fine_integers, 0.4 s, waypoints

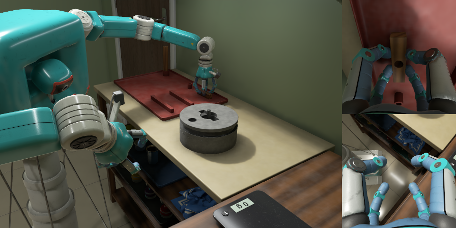R 451 -244 961, 3 71 -70, 69 -53 -50, 53, tips 0 -33 123, 34 0 123, 0 33 123, -33 0 123. L 483 563 786, 0 1 -100, 4 -100 -1, 26, tips 0 19 122, 21 0 122, 0 -20 122, -20 0 122. Base. Camera 706 -782 1342, -25 86 -44, 96 27 -2
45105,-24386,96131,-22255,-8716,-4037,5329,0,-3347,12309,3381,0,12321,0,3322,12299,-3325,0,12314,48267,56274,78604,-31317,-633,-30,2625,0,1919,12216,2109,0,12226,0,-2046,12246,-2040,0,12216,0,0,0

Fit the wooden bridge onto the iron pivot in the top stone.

45102,-24393,96131,-22255,-8717,-4040,5342,0,-3381,12304,3394,0,12242,0,3309,12293,-3313,0,12262,48997,52549,83262,-31317,-632,-34,1135,0,-267,10932,-1067,0,10152,0,1043,10163,1034,0,10146,3,0,-4
